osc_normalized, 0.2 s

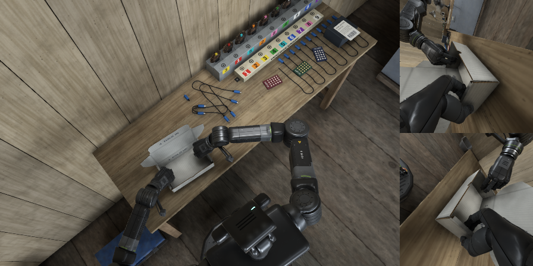R 491 -92 49, 30 -21 -93, 8 98 -19, 4, tips 16 38 122, 23 57 123, 6 58 123, -10 42 58, -22 41 52. L 498 128 45, 56 0 -83, -1 100 -1, 3, tips 16 -33 124, 26 -52 124, 6 -52 124, -10 -43 56, -22 -42 51. Base. Camera 9 97 1484, 37 -14 -92, -54 -84 -9

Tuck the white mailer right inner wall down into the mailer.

[0.010, 0.000, -0.027, 0.029, -0.090, 0.014, 1.00, -0.007, -0.038, 0.022, 0.001, 0.024, 0.008, 0.004, 0.025, 0.018, 0.005, 0.006, -0.013, -0.002, 0.006, -0.006, 0.000, 0.000, 0.000, 0.000, 0.000, 0.000, 1.00, 0.000, 0.000, 0.000, 0.000, 0.000, 0.000, 0.000, 0.000, 0.000, 0.000, 0.000, 0.000, 0.000, 0.000, 0.000, 0.000, 0.000, 0.000]
